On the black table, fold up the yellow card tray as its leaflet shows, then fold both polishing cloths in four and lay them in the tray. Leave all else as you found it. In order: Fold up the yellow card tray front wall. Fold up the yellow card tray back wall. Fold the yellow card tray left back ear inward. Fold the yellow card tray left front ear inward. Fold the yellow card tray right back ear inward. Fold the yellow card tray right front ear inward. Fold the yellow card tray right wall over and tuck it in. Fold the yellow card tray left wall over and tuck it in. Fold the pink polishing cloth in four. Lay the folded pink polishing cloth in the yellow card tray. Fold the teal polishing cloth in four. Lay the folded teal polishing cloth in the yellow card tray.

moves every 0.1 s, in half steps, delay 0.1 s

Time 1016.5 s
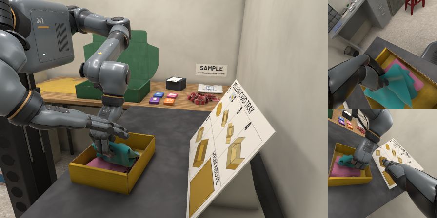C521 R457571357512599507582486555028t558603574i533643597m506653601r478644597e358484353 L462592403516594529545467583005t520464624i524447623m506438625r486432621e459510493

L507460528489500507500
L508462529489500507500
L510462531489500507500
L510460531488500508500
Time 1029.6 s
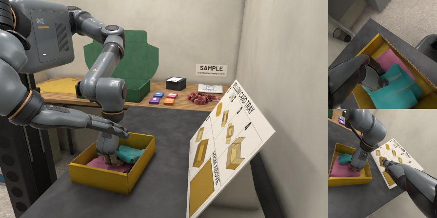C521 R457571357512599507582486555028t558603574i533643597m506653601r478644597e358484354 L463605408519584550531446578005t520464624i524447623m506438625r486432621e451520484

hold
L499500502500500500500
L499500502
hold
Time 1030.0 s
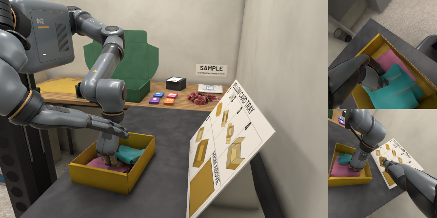C521 R457571357512599507582486555028t558603574i533643597m506653601r478644597e358484354 L463606408519585550530447579005t520464624i524447623m506438625r486432621e451520484

Lt497504499i501491502r501507500
L500500500497500501500t496511499i502483502m500495500r500501500
L501500498495500502500t496519499i502477502m500489500r499494500
L500498496490500503500t499514500i501486500m500489500r499491500
L498498495488500504500t501506500i500495500
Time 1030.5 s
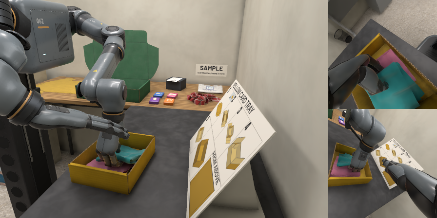C521 R457571357512599507582486555028t558603574i533643597m506653601r478644597e358484354 L463606408518586548531449580031t516477623i526428625m506431625r485430621e452520486

L496496492485500505500i500501500m500498500
L497496490483500506500
L498496489480500507500
L498496489479500509500
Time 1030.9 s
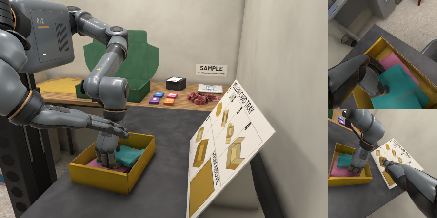C521 R457571357512599507582486555028t558603574i533643597m506653601r478644597e358484354 L463605405515592537533460586037t517480623i526427625m506427625r485427621e455521491

L498496489478500509500
L496498488478500509500
L495496490480500507500
L498496493483498506500
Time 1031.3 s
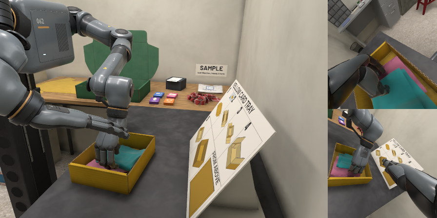C521 R457571357512599507582486555028t558603574i533643597m506653601r478644597e358484354 L462605402509597522535476591036t517480623i526427625m506427625r485427621e457524497

L500498496
L500500500497500501500
hold
hold
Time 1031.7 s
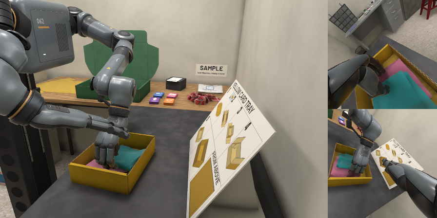C521 R457571357512599507582486555028t558603574i533643597m506653601r478644597e358484354 L461605401506598517535482592036t517480623i526427625m506427625r485427621e458525499

L499482502495500502500e510486512
L500464504492498504500
L504456508490498503500
L502456507490498505500
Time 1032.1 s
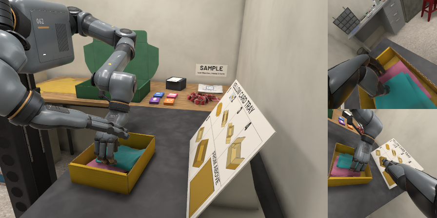C521 R457572357511599507582486555028t558603574i533643597m506653601r478644597e358484354 L461600401505599513535486593036t517480623i526427625m506427625r485427621e460523501

L504456508490496505500
L504458508492496504500
L504460508493496502500
L504462508495496502500
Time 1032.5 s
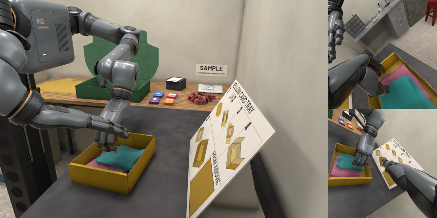C521 R457571357512599507582486555028t558603574i533643597m506653601r478644597e358485354 L462590403502600505532494594036t517480623i526427625m506427625r485427621e464519509

L505462508495496502500
L505464508495496502500
L505470508495498502500
L504474506497498501500
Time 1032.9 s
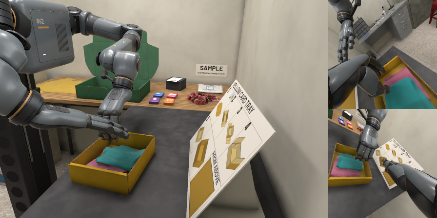C521 R457571357512599507582486555028t558603574i533643597m506653601r478644597e358485354 L463582404501600501530499595036t517480623i526427625m506427625r485427621e465517514

L501486503
hold
L500500500
hold
L502496505497498501500t500502500i500497500m500497500r500497500
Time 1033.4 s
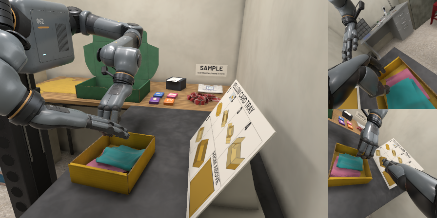C521 R457571357512599507582486555028t558603574i533643597m506653601r478644597e358485354 L463580405500600501529499596036t517480623i526427625m506427625r485427621e466517515

L508482529497492501500t500508500i501492500m500492500r499492500e509484533
L518468554500486500500t500513500i501487500m500487500r499488500
L521464568500482500500t500517500i502484500m500484500r499486500
L519470574500480500500t500518500i502483500m500483500r499484500
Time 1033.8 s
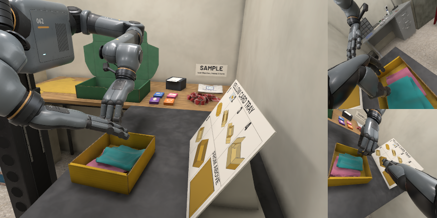C521 R457572357512599507582486555028t558603574i533643597m506653601r478644597e358484353 L466576412500600500522500598057t517489624i527416625m506416625r484417621e468513526

L516480577500478500500t500517499i501486500m500483499r498482500
L513488580500478500500t500514498i501489499m500485499r499484499
L510492581498476499500
L511494585497474501500t500505499i501495499
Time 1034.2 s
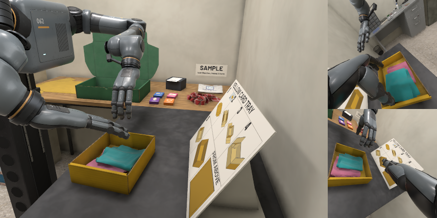C521 R457571357512599507582486555028t558603574i533643597m506653601r478644597e358484354 L469572429501600499506501600096t517510622i529398625m506395624r482395621e466511545

L510496587497474501500m500499500r500499500e473490590
L507496588498476499500e466492585
L506496588498476499500e459490587
L508498586498476499500e453494580
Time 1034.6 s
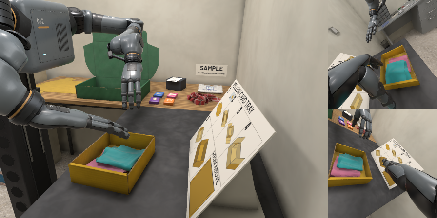C521 R457571357512599507582486555028t558603574i533643597m506653601r478644597e358484353 L471570447501600497487504599096t517513622i529396624m506393624r482393621e459509564

L509498585499476502500e450488577
L510498583499476502500
L509502578498478499500
L510502576498480499500
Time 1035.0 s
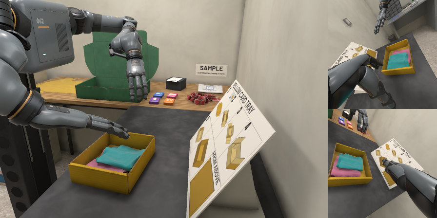C521 R457571357511599507582486555028t558603574i533643597m506653601r478644597e358485354 L474570465502600495469505595096t517513622i529396624m506393624r482393621e447507580

L510504574500482500500
L509504572500484500500
L509504567498484499500
L510506564498484499500e449466532
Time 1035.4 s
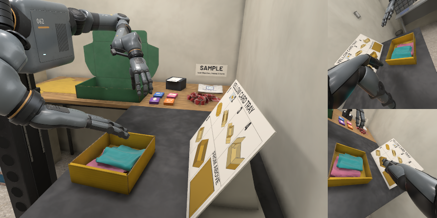C521 R457571357512599507582486555028t558603574i533643597m506653601r478644597e358484354 L476571481503600494457507590096t517513622i529396624m506393624r482393621e435502590

L509506550501488498500e472442513
L507504539500490500500e485432501
L507502533500490500500e485446501
L506504536500490500500e479464505
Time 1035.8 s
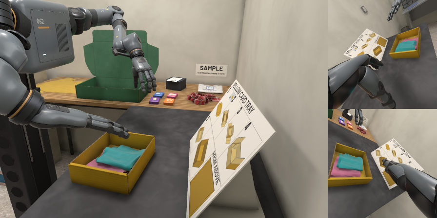C521 R457571357512599507582486555028t558603574i533643597m506653601r478644597e358485354 L477571491504600493450508586096t517513622i529396624m506393624r482393621e430492592

L505504543498490499500e471476508
L504504536498492499500
L502504518
L500502504
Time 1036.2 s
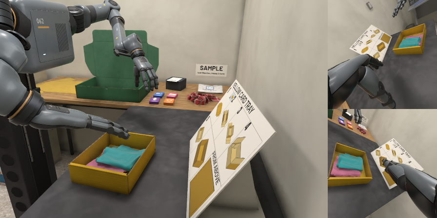C521 R457571357512599507582486555028t558603574i533643597m506653601r478644597e358484354 L478572499505600493444509582096t517513622i529396624m506393624r482393621e425487594

hold
hold
hold
hold
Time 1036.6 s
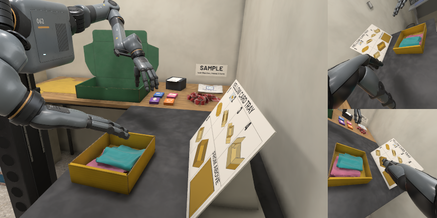C521 R457572357511599507582486555028t558603574i533643597m506653601r478644597e358484354 L479572499505600493444509582096t517513622i529396624m506393624r482393621e425487594

Rt510493504i499495505m500498502
Rt522469520i498487513m500488511r501494506
Rt514439538i497473522m500475517r502485514
Rt481416544i497471520m500470517r502477518
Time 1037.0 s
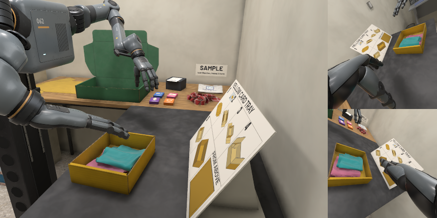C521 R457571357512599507582486555037t575586585i532634606m506645609r479641601e358484354 L479572499505600493444509582096t517513622i529396624m506393624r482393621e425487594

Rt443415530i498481512m500473512r503473516
Rt445442511i499488505m500481506r502482510
Rt470475500m500487502r501487505
Rt487489497
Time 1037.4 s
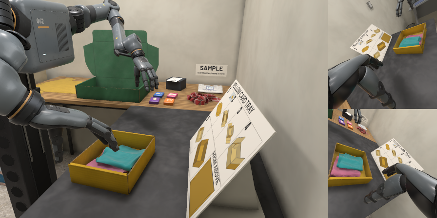C521 R457571357512599507582486555096t525494624i529606624m506611624r481612620e358484354 L479572499505600493444509582096t517513622i529396624m506393624r482393621e425487594

Rt494495498
hold
hold
hold
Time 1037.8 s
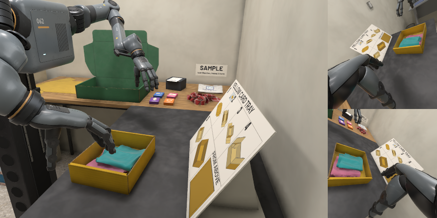C521 R457571357512599507582486555096t517487622i529602625m506607624r482607621e358484354 L479572499505600493444509582096t517513622i529396624m506393624r482393621e425487594

hold
hold
hold
hold
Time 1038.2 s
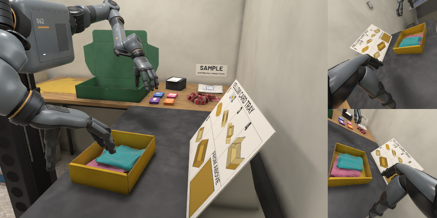C521 R457571357512599507582486555096t517487622i529602625m506607624r482607621e358484354 L479572499505600493444509582096t517513622i529396624m506393624r482393621e425487594

hold
hold
hold
hold
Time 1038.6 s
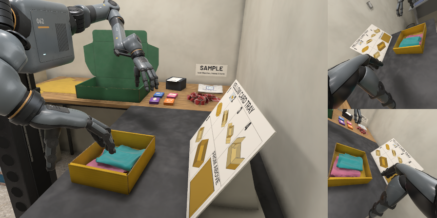C521 R457571357512599507582486555096t517487622i529602625m506607624r482607621e358484354 L479572499505600493444509582096t517513622i529396624m506393624r482393621e425487594

done
